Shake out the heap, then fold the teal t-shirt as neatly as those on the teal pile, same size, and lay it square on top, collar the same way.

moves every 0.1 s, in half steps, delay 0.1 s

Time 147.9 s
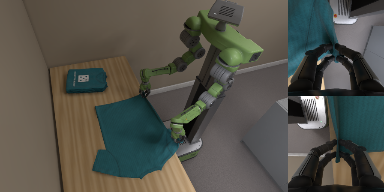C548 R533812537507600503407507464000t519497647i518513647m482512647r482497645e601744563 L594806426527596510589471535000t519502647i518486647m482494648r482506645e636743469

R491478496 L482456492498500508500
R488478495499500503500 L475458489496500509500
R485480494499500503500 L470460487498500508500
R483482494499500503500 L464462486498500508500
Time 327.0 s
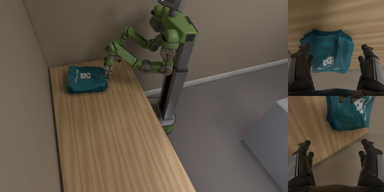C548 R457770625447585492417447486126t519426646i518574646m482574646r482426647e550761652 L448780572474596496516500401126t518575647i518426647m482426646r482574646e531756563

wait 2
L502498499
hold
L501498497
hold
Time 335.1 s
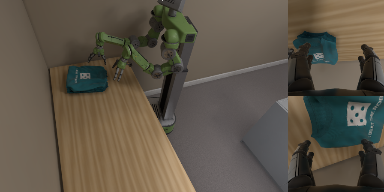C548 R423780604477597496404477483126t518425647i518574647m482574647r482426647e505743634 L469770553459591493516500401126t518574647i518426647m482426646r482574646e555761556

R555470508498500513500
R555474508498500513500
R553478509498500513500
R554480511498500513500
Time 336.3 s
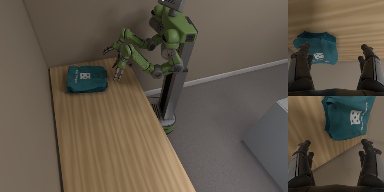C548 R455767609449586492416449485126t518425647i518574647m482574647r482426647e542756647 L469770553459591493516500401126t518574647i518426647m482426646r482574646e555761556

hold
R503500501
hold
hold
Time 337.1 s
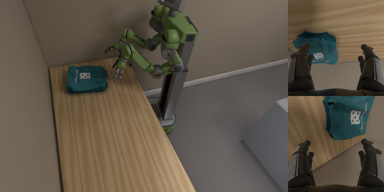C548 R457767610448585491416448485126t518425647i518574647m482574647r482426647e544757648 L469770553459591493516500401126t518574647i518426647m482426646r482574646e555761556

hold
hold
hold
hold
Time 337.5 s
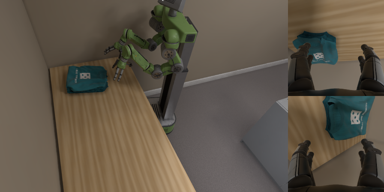C548 R457767610448585491416448485126t518425647i518574647m482574647r482426647e544757648 L469770553459591493516500401126t518574647i518426647m482426646r482574646e555761556

done
